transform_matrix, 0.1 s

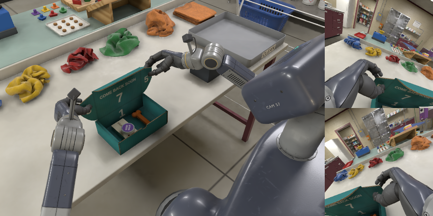R 602 -138 960, 35 79 -50, 92 -40 0, 22, tips 15 29 124, 24 66 125, 6 66 125, -10 40 66, -21 39 59. L 601 139 963, 34 -80 -50, -92 -39 0, 23, tips 15 -28 124, 24 -66 125, 6 -67 125, -10 -40 66, -21 -39 59. Base. Camera -29 382 1555, 53 -49 -69, -68 -73 0
right matrix: 0.205 0.916 0.345 0.602 0.460 -0.402 0.792 -0.138 0.864 -0.003 -0.503 0.960; gripper: 0.022; thumb: 0.015 0.029 0.124; index: 0.024 0.066 0.125; middle: 0.006 0.066 0.125; ring: -0.010 0.040 0.066; little: -0.021 0.039 0.059
left matrix: 0.197 -0.920 0.339 0.601 -0.463 -0.392 -0.795 0.139 0.865 0.000 -0.503 0.963; gripper: 0.023; thumb: 0.015 -0.028 0.124; index: 0.024 -0.066 0.125; middle: 0.006 -0.067 0.125; ring: -0.010 -0.040 0.066; little: -0.021 -0.039 0.059
base: 0.000 0.000 0.000

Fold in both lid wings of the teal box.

right matrix: 0.203 0.916 0.345 0.602 0.460 -0.400 0.793 -0.134 0.864 -0.003 -0.503 0.960; gripper: 0.017; thumb: 0.015 0.032 0.124; index: 0.024 0.062 0.125; middle: 0.006 0.062 0.125; ring: -0.010 0.040 0.067; little: -0.021 0.039 0.060
left matrix: 0.197 -0.920 0.339 0.601 -0.462 -0.392 -0.796 0.136 0.865 0.000 -0.502 0.962; gripper: 0.017; thumb: 0.015 -0.032 0.124; index: 0.024 -0.062 0.125; middle: 0.006 -0.063 0.125; ring: -0.010 -0.041 0.066; little: -0.021 -0.040 0.058
